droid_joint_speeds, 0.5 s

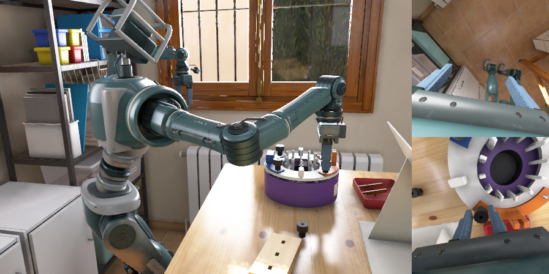R joints 68 77 -48 86 -97 111 -131, 412 -520 121, -1 -1 -100, 68 73 -1, 32. L joints -20 124 31 111 122 -85 35, 384 325 186, 0 0 -100, 0 -100 0, 110. Torso joints 392. Base. Camera -310 -1176 465, 46 85 -27, 88 -48 -3

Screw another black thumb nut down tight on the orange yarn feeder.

[0.04, 0.01, -0.05, 0.00, 0.02, -0.02, -0.05, 0.83, 0.00, 0.00, 0.00, 0.00, 0.00, 0.00, 0.00, 0.00, 0.001, 0.000, 0.000, 0.000]
